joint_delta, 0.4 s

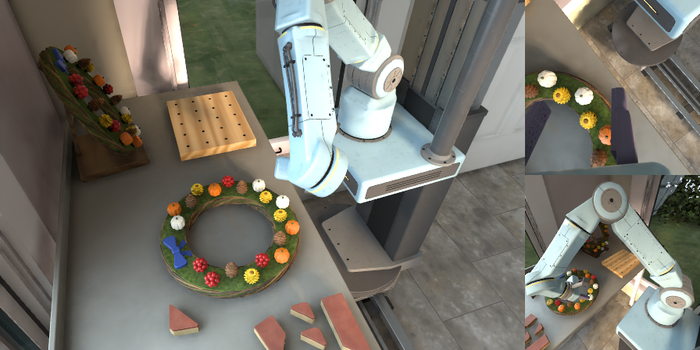R joints -17 42 41 107 -58 104 -19, 339 242 159, -34 -58 -74, -86 50 0, 64. Torso joints 516. Base. Camera 644 758 724, -25 -68 -69, -94 34 0

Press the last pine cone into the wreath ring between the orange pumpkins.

R526441526561533492502508 T499 B500500500
